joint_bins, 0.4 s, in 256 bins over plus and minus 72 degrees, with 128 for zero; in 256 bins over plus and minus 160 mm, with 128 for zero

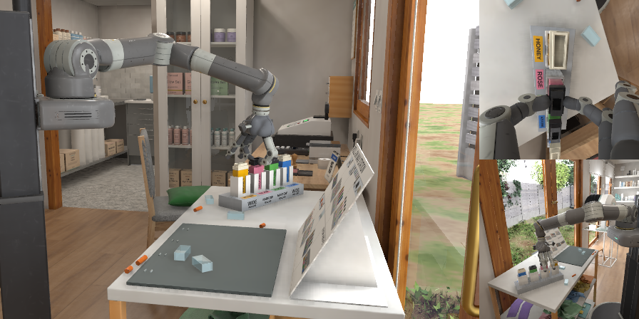R joints -41 80 -72 90 56 94 173, 659 20 143, -2 14 -99, -38 92 14, 20, tips 0 -27 157, 30 108 170, 0 17 161, -30 100 175. Torso joints 892. Base. Camera -69 -1455 438, 41 90 -17, 91 -41 1

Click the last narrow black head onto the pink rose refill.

120 145 112 127 133 139 129 9 128 128 128 128 128 128 128 128 128 128 128 128 129 128 128 128
